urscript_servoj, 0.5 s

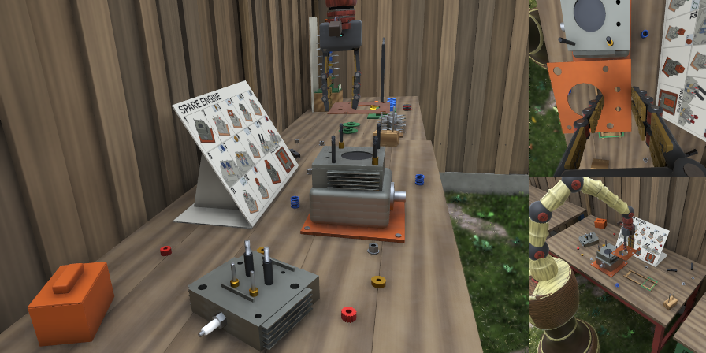R joints 21 20 28 88 0 44 67, 585 -218 224, 0 -1 -100, 100 3 0, 48. Torso joints 269. Base. Camera 446 755 381, 32 -89 -33, -95 -31 -7
servoj([0.3741, 0.3431, 0.4928, 1.5282, -0.0050, 0.7663, 1.1735])
rq_move(162)
set_torso([0.269])
set_base([0.000, 0.000, 0.0000])

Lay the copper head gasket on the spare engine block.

servoj([0.1864, 0.2684, 0.5011, 1.5953, -0.0006, 0.7778, 1.3784])
rq_move(174)
set_base([0.000, 0.000, 0.0001])
